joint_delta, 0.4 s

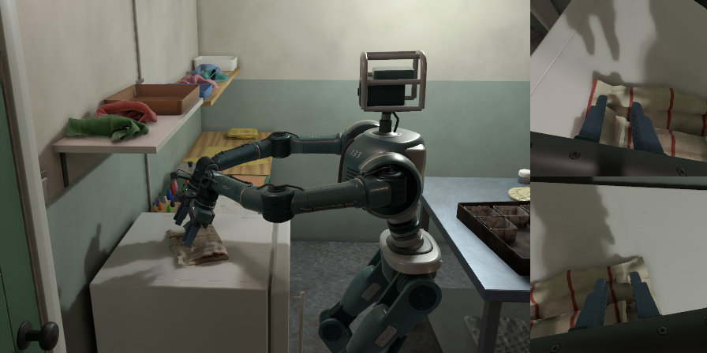R joints 88 10 -96 50 79 -55 25, 701 -52 66, 49 17 -86, 34 -94 1, 30. L joints 86 18 -90 70 62 -79 74, 637 115 67, 41 14 -90, 33 -94 0, 30. Torso joints 368. Base. Camera 320 1575 773, 5 -95 -32, -100 -5 0

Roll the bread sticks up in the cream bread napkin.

R497499501496493514502500 L500500497498491505501500 B500500500
